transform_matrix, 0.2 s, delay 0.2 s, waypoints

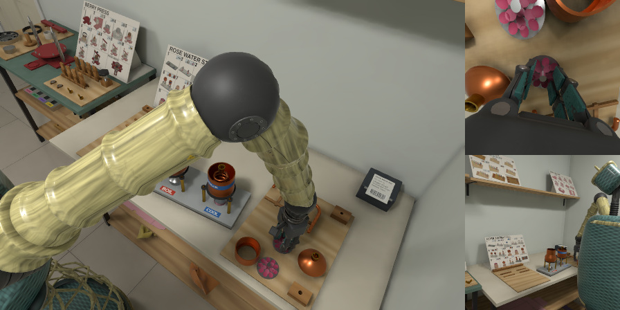R 541 -670 37, 0 0 -100, 68 73 0, 34. Base. Camera 30 -694 913, 63 28 -72, 46 -89 5
matrix: -0.731 0.683 -0.001 0.541 0.683 0.731 0.001 -0.670 0.002 0.000 -1.000 0.037; gripper: 0.034
base: 0.000 0.000 0.000

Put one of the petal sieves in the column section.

matrix: -0.731 0.683 0.002 0.540 0.683 0.731 0.000 -0.669 -0.001 0.001 -1.000 0.034; gripper: 0.000
base: 0.000 0.000 0.001
